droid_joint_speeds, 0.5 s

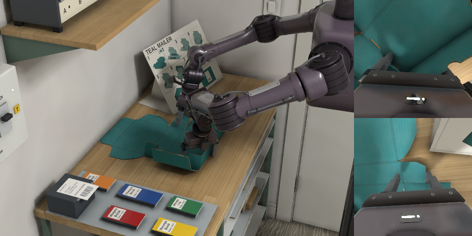R joints 67 23 -87 53 -59 -17 120, 625 -170 32, 22 3 -98, -10 -99 -5, 71. L joints 67 23 -98 79 -58 -19 92, 493 53 15, 13 -11 -99, -76 -65 -2, 110. Torso joints 849. Base. Camera 47 1624 1199, 27 -81 -53, -95 -31 -1

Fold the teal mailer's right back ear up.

[0.09, -0.05, 0.07, 0.07, -0.17, -0.06, 0.12, 0.37, 0.00, 0.00, 0.00, -0.01, 0.00, 0.00, 0.00, 0.00, 0.000, 0.000, 0.000, 0.000]
